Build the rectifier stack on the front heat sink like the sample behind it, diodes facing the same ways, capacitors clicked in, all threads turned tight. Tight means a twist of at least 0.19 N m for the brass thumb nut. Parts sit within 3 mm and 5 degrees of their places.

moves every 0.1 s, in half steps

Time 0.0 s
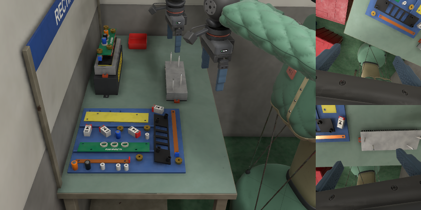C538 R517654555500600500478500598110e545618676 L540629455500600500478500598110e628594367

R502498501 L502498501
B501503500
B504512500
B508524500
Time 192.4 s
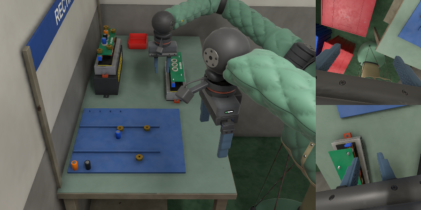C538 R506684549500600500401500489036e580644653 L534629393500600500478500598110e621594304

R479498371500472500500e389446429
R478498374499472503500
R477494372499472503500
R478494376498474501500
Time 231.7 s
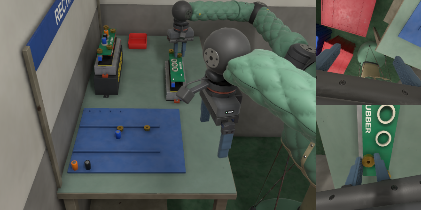C538 R527692600500600500402500480024e630664667 L534629393500600500478500598110e621595304

R502496499500560500500
R502496499501548502500
R502496499501540502500
R502496499500534500500e491504499 Le492500501
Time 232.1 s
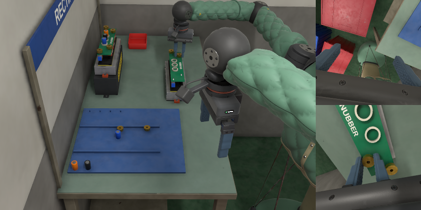C538 R527692600500600500402500517022e630663667 L534629393500600500478500598110e621595304

R502496499500526500500
R502496499500516500500
hold
hold
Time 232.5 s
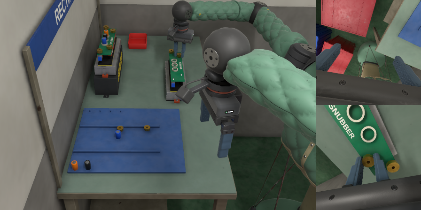C538 R527692600500600500404500528022e630664667 L534629393500600500478500598110e621595304

R504496499500502500510
R504496499500502500509
hold
hold
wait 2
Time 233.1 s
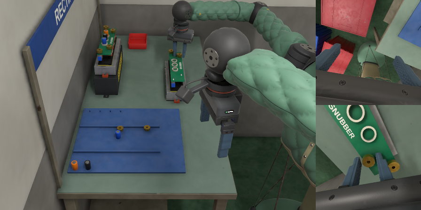C538 R527692600500600500404500529031e630664667 L534629393500600500478500598110e621595304

hold
R501498497
R501496497
R502486499
R502476499
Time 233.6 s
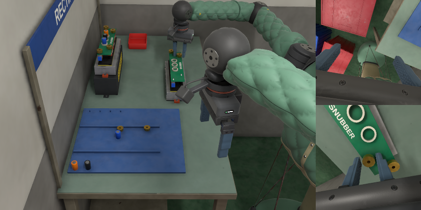C538 R527691600500600500404500529031e630664667 L534629394500600500478500598110e621595304

R500464494
R494458485
R483470466500496500500
R472488444500494500500
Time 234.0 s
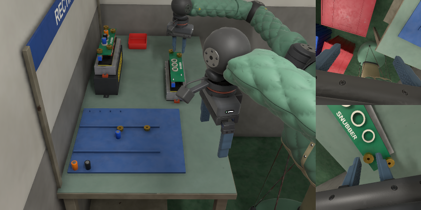C538 R525684597500600500404500528031e624662667 L534628393500600500478500598110e621595304

R457496420500492500500
R448496402500492500500
R442496394501490502500
R444496393501490502505e379468463
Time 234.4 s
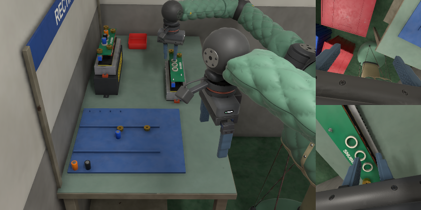C538 R516684581500600500403500523031e603657663 L534629393500600500478500598110e621595304

R443496391500490500500e376466455
R443494391500490500500e378462448
R442496392500490500500
R442496392498492501500
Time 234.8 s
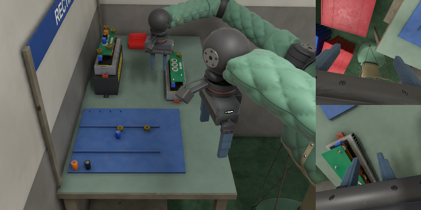C538 R501684555501600501401501515036e578649652 L534629393500600500478500598110e621594304

R441498390498490501500
R442496392501490502500
R442496392501490502500
R443500391499490503500e401480416
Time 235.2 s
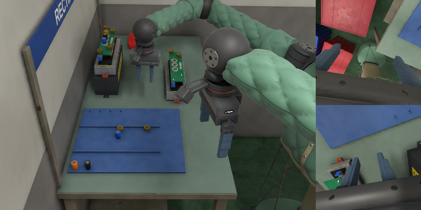C538 R488684532501600501400500508036e556645637 L534629393500600500478500598110e621594304

R443512391498490501500e406482412
R442528394500492500500
R442550394500492500500
R447564400499490503500
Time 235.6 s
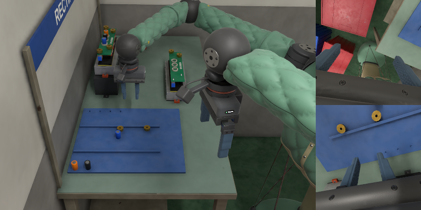C538 R475691509501600500400501501036e537643618 L534629393500600500478500598110e621594304

R455564416499492503500
R464558434499494503500
R479538461501496502500
R491518482
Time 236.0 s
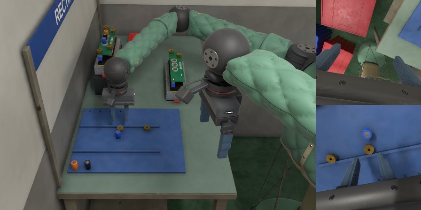C538 R467703494500600501400501496036e527647606 L534629393500600500478500598110e621594304

hold
R503498501498500501500
R503496501
hold
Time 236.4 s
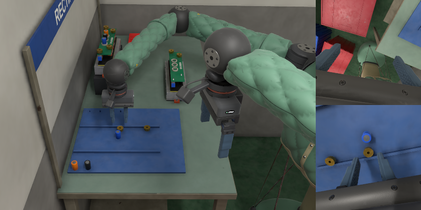C538 R467704494500600500400500496036e527647605 L534629393500600500478500598110e621594304

hold
hold
R501498504
hold
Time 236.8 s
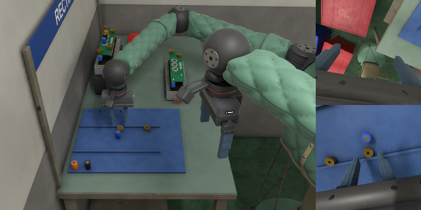C538 R467704494500600500400500496036e527647606 L534629393500600500478500598110e621594304

hold
hold
R502500499500498500500
R504502499
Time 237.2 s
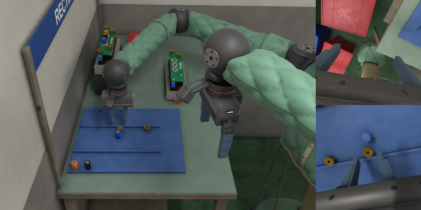C538 R467704494500600500400500495036e527648606 L534629393500600500478500598110e621594304

R504510499
R503520501
R503528501
R502532499e491514488
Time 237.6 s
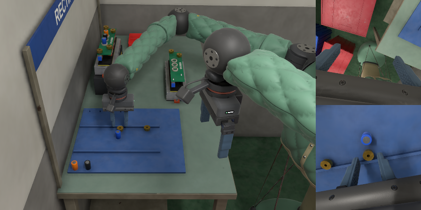C538 R467709494500600500400500495036e527650606 L534629393500600500478500598110e621594304

R502530499e491512488
R503524501e494512489
R503516501 Le489506504
R502506499
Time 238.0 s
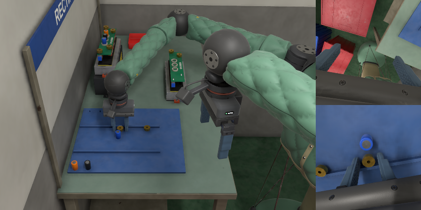C538 R467715494500600500400500495036e527651606 L534629393500600500478500598110e621595304

hold
hold
hold
R501496502500498500464
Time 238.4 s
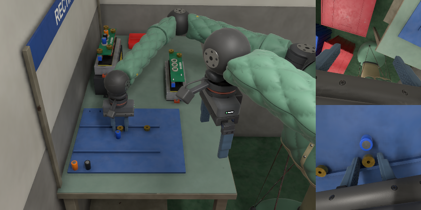C538 R467715494500600500400500495036e527650605 L534629393500600500478500598110e621594304

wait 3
R502498499
hold
hold
R502490499
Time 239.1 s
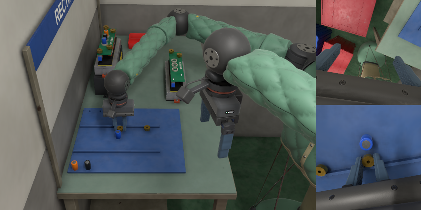C538 R467715494500600500400500495023e527650605 L534629393500600500478500598110e621594304

R503476501
R505448502501496502500
R506424504501488502500
R513408512500468500500
